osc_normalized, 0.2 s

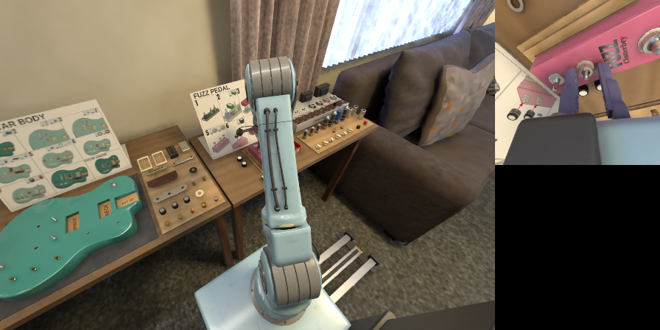R 529 -258 867, -1 1 -100, -97 26 1, 23. Camera 7 142 1447, 58 -37 -73, -54 -84 0

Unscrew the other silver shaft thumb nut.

[-0.020, -0.027, 0.000, 0.001, -0.002, -0.709, 0.35]
